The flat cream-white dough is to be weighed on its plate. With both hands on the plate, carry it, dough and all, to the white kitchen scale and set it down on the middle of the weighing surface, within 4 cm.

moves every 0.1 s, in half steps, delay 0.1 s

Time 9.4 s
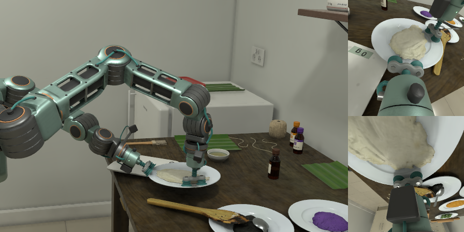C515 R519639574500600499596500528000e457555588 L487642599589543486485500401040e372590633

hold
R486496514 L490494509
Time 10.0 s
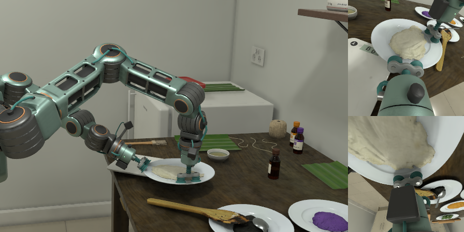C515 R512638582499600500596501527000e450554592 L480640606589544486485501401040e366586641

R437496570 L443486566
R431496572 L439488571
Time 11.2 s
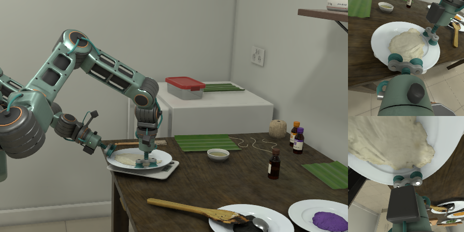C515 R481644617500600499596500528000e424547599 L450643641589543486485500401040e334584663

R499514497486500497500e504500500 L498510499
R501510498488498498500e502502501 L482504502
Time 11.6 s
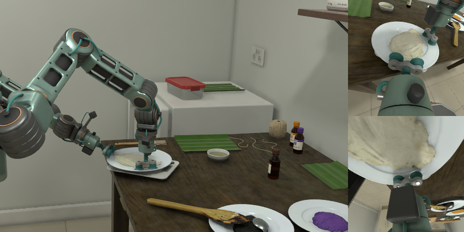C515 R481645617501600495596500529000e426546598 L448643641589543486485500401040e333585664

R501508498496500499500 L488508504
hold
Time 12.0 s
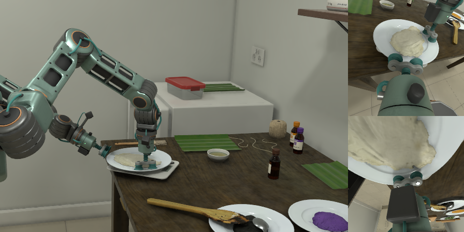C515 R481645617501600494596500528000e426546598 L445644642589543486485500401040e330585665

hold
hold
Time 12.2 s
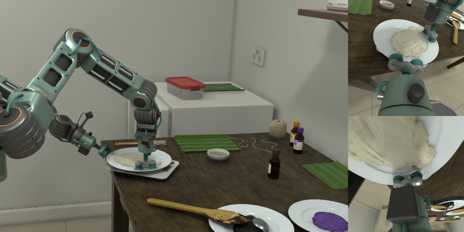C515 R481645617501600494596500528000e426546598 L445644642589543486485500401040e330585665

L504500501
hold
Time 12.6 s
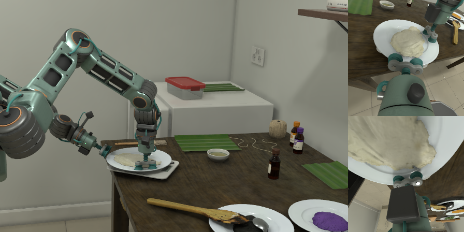C515 R481645617501600494596500528000e426546598 L445644642589543486485500401040e331585665

R500510500493500497530 L490496503
L479488505
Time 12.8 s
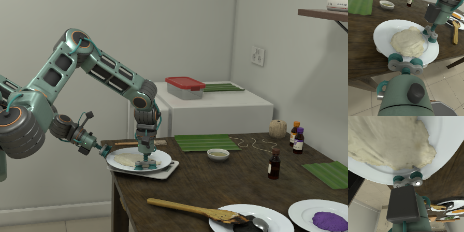C515 R481645617501600494596500528000e426546598 L445644642589543486485500401040e331585665

L470478506501498503500
Re503500499 L468476505503498503500
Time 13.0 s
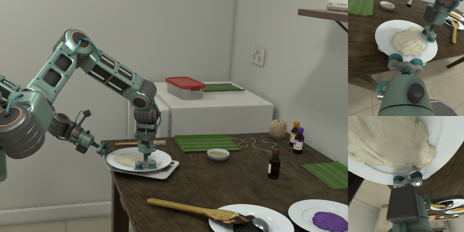C515 R481645617502600492596500528040e425547599 L442642643589543487485500401040e328584665

R503506499e516482487 L480482503501498503500
R501500498e529466475
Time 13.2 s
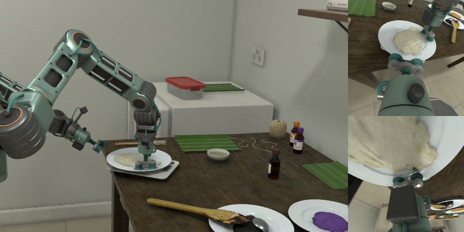C515 R481646617502600491596500529040e427545598 L439640643589545488486501401040e324580666

Re536462469 L500498500
Re539466466
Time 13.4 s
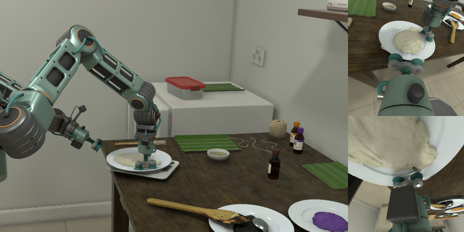C515 R481646617502600491596500528040e428543596 L439639643589545488486501401040e324579666

Re542468463
R500496500e542472465 L497498501501498503500
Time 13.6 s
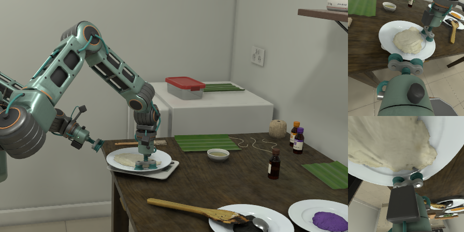C515 R481647617502600491596500528040e433539592 L439639643589545488486501401040e324579666

R499484502503500499500e525472469 L489486502506492511500
R499472502506500496500e501470475 L480474503511484517500
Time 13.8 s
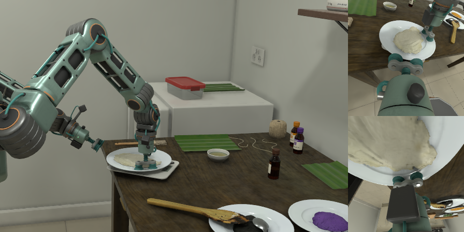C515 R481645617503600492596500528040e438535587 L438639643587548491488502401040e324577666

R498462499515498489500e479462477 L474464501514480520500
R500454496522498483500e468454473 L474464501513478522500
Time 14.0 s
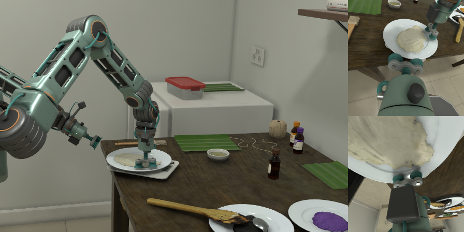C515 R481643617504600494596497529040e438533586 L436636644585552497494505400040e324573666

R500452494527498480500e465450469 L478462500513480522500
R503452493529498479500 L480462501514480525500
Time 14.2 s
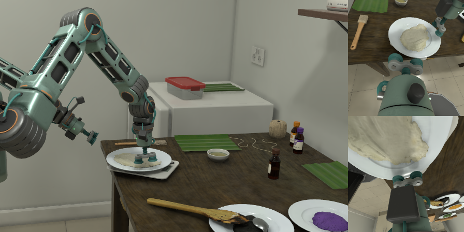C515 R481638616511599503595488529040e434528583 L433632644581559506501510400040e325565664

R504454491529498479500 L482462502514480525500
R505454487529498479500 L485464501513480522500
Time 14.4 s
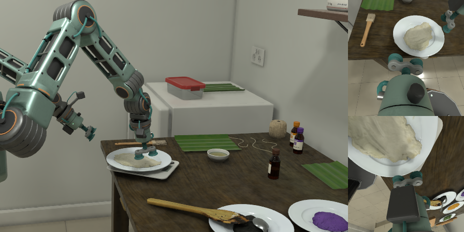C515 R481632615521596517593475527040e429521578 L430627644573566517508517402040e329553658

R504454484529496479500 L487468501511482517500
R505456482529496481500 L489474500509484514500
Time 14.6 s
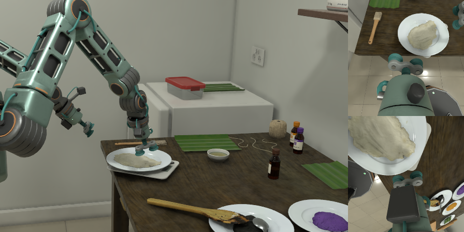C515 R482627613528592528590465525040e426517574 L429624645568570524513521403040e332547654

R505462481526498482500 L493480502506488513500
R505468482521498484500 L496486500505492508500
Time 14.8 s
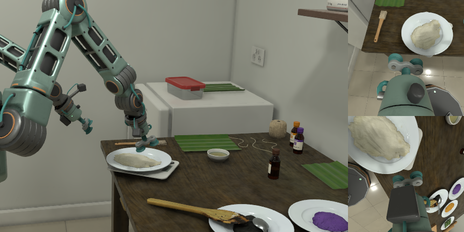C515 R482622611533587537588457522040e425514570 L428621645563572529516524404040e334544651

R504478489515498489500
R503486493512500492500
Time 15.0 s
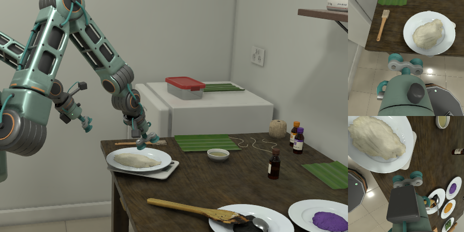C515 R482620610536584541586453520040e424513568 L428621645562572531517526405040e335543650

R501494496 L500500500499500502500
hold
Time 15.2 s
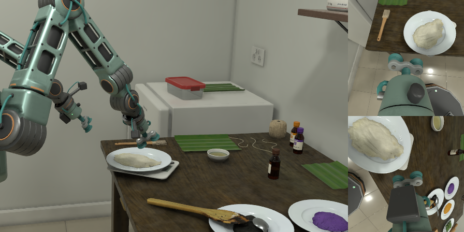C515 R483619610538581544585450518040e424512567 L428621645562572531517526405040e335542650

hold
L500500500
hold
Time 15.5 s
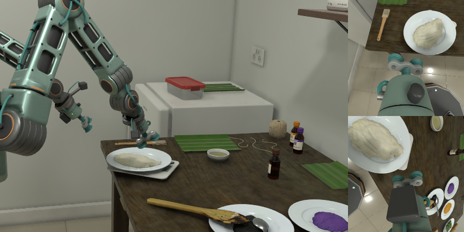C515 R483619609538581544585450518040e424512567 L428621645561573531517526405040e335542650

hold
hold
L499500497
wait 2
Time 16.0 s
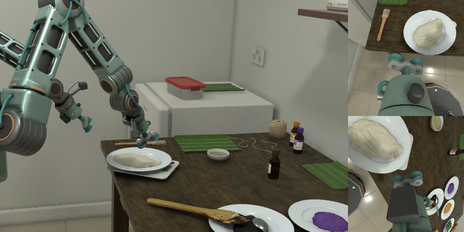C515 R483619609538581544585450518040e424512567 L428621645561573531517526405040e335542650

hold
hold
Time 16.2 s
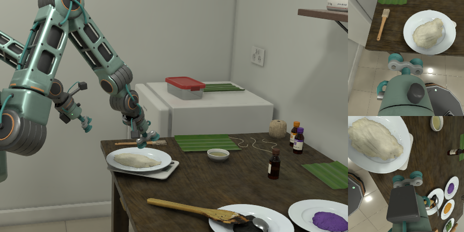C515 R483619609538581544585450518040e424512567 L428621645561573531517526405040e335542650

hold
hold
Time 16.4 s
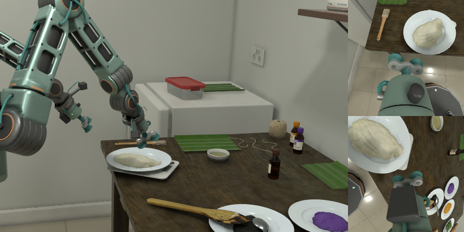C515 R483619610538581544585450518040e424512567 L428621645561573531517526405040e335542650

hold
hold
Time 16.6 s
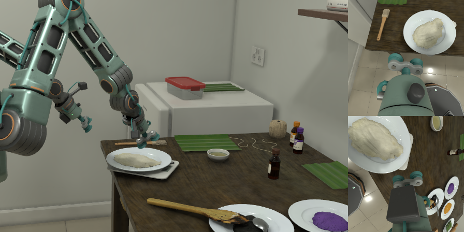C515 R483619610538581544585450518040e424512567 L428621645561573531517526405040e335542650

hold
hold
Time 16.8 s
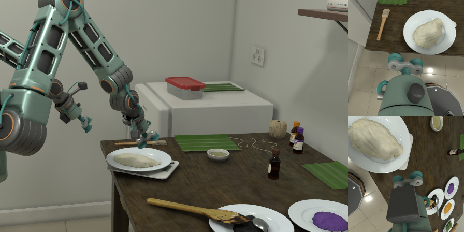C515 R483619610538581544585450518040e424512567 L428621645561573531517526405040e335542650

done
